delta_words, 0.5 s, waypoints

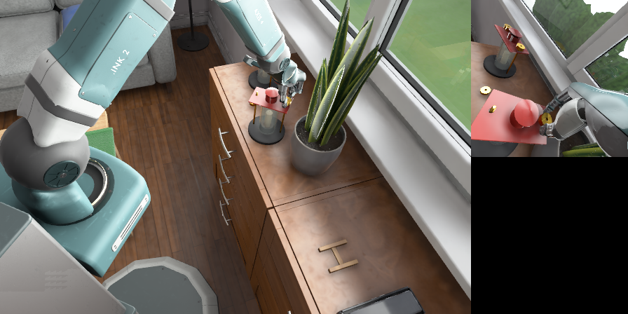R 174 648 693, 0 100 -1, 75 1 66, 9, tips 9 29 125, 20 63 126, 7 44 70. Base. Camera 810, 3 80 59, 100 -3 0

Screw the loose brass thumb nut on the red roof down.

R right 0 tipaway 0 open 8t505495499i496506500m500500499 B500500500
